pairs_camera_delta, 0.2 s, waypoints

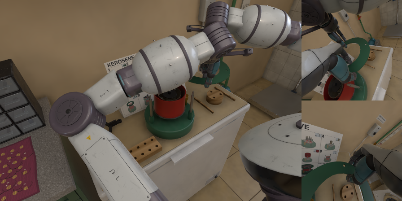R 242 -221 910, 5 73 68, 6 -68 73, 38, tips 21 25 153, 34 84 155, 9 84 155. L 231 -88 760, 5 73 68, -5 68 -73, 21, tips 22 -31 153, 22 -89 154, 8 -56 78. Camera 720, -5 -75 -66

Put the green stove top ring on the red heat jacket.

R: position x=-40 y=+11 z=-24 rotation rx=+0.2 ry=+2.8 rz=+2.1 grip=-15 thumb thumb_x=+1 thumb_y=+12 thumb_z=-2 index index_x=-1 index_y=-8 index_z=-2 middle middle_x=+0 middle_y=-6 middle_z=-2 | L: position x=-52 y=+11 z=-23 rotation rx=+0.0 ry=+2.6 rz=+2.4 grip=-15 thumb thumb_x=+1 thumb_y=-13 thumb_z=-2 index index_x=+1 index_y=+9 index_z=-1 middle middle_x=+0 middle_y=+0 middle_z=+0
